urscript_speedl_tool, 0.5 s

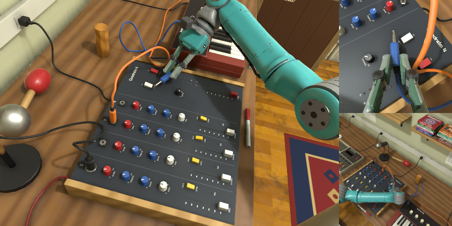R 64 482 553, -51 70 -50, -73 -5 68, 14. Camera 576, 9 77 63, 99 -12 0

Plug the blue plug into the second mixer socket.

speedl(in_tool([0.160, -0.044, -0.011, -0.15, -0.42, -1.06]), a=5)
rq_move(255)
